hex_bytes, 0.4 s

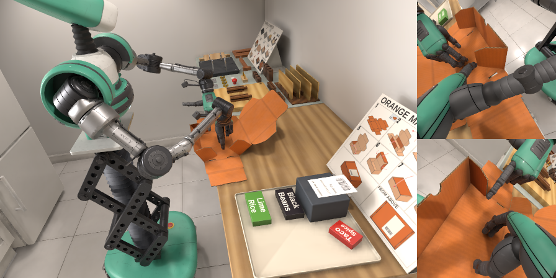R -17 646 966, 2 99 -15, -6 15 99, 52, tips 15 13 124, 24 79 126, 6 81 126, -10 40 66, -21 39 60. L -73 636 1161, -4 98 18, -17 -19 97, 77, tips 122 -1 31, 29 -146 93, 5 -40 64, -10 -38 59, -24 -37 54. Base. Camera 1549, -6 54 84, 99 12 0

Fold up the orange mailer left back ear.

80080080080080080060F80080080080080C7F7800800800800800800800800800600B219178FE80180436F8008008007B3803807800800800800800800800800800800800800
